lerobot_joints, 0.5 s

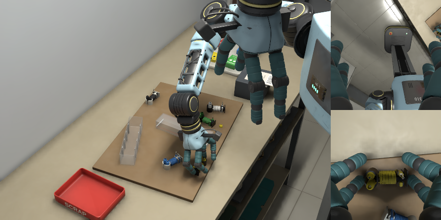R joints 60 64 -97 109 87 -62 -1, 330 -221 36, -23 25 -94, 74 68 0, 44, tips 19 -32 124, 19 28 125, -19 39 126, -19 -39 125. L joints 156 10 -147 47 -23 115 -72, 462 197 634, 0 0 -100, 0 -100 0, 112, tips 19 66 131, 19 -66 131, -19 -66 131, -19 66 131. Torso joints 777. Base. Camera 766 705 1040, -25 -75 -61, -95 32 0
{"right_j1.pos": 60.2, "right_j2.pos": 64.0, "right_j3.pos": -96.8, "right_j4.pos": 109.0, "right_j5.pos": 87.0, "right_j6.pos": -62.0, "right_j7.pos": -1.1, "right_grip.pos": 40, "right_thumb_x.pos": 18.6, "right_thumb_y.pos": -32.1, "right_thumb_z.pos": 124.0, "right_index_x.pos": 18.6, "right_index_y.pos": 28.5, "right_index_z.pos": 125.3, "right_middle_x.pos": -18.6, "right_middle_y.pos": 38.6, "right_middle_z.pos": 126.1, "right_ring_x.pos": -18.6, "right_ring_y.pos": -38.8, "right_ring_z.pos": 125.0, "left_j1.pos": 155.7, "left_j2.pos": 10.0, "left_j3.pos": -146.5, "left_j4.pos": 47.1, "left_j5.pos": -23.5, "left_j6.pos": 114.9, "left_j7.pos": -72.1, "left_grip.pos": 100, "left_thumb_x.pos": 18.6, "left_thumb_y.pos": 66.1, "left_thumb_z.pos": 131.1, "left_index_x.pos": 18.6, "left_index_y.pos": -66.1, "left_index_z.pos": 131.0, "left_middle_x.pos": -18.6, "left_middle_y.pos": -66.1, "left_middle_z.pos": 131.0, "left_ring_x.pos": -18.6, "left_ring_y.pos": 66.1, "left_ring_z.pos": 131.0, "t1.pos": 776.9, "forward.pos": 0.0, "left.pos": 0.0, "turn_left.pos": 0.0}

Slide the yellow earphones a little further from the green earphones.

{"right_j1.pos": 60.1, "right_j2.pos": 63.9, "right_j3.pos": -96.8, "right_j4.pos": 108.9, "right_j5.pos": 86.9, "right_j6.pos": -62.0, "right_j7.pos": -1.1, "right_grip.pos": 62, "right_thumb_x.pos": 18.6, "right_thumb_y.pos": -43.8, "right_thumb_z.pos": 131.6, "right_index_x.pos": 18.6, "right_index_y.pos": 44.9, "right_index_z.pos": 131.6, "right_middle_x.pos": -18.6, "right_middle_y.pos": 44.7, "right_middle_z.pos": 131.2, "right_ring_x.pos": -18.6, "right_ring_y.pos": -45.0, "right_ring_z.pos": 131.4, "left_j1.pos": 155.5, "left_j2.pos": 10.0, "left_j3.pos": -146.5, "left_j4.pos": 46.9, "left_j5.pos": -23.5, "left_j6.pos": 115.0, "left_j7.pos": -72.1, "left_grip.pos": 100, "left_thumb_x.pos": 18.6, "left_thumb_y.pos": 66.1, "left_thumb_z.pos": 131.1, "left_index_x.pos": 18.6, "left_index_y.pos": -66.1, "left_index_z.pos": 131.0, "left_middle_x.pos": -18.6, "left_middle_y.pos": -66.1, "left_middle_z.pos": 131.0, "left_ring_x.pos": -18.6, "left_ring_y.pos": 66.1, "left_ring_z.pos": 131.0, "t1.pos": 776.8, "forward.pos": 0.2, "left.pos": -0.1, "turn_left.pos": 0.0}
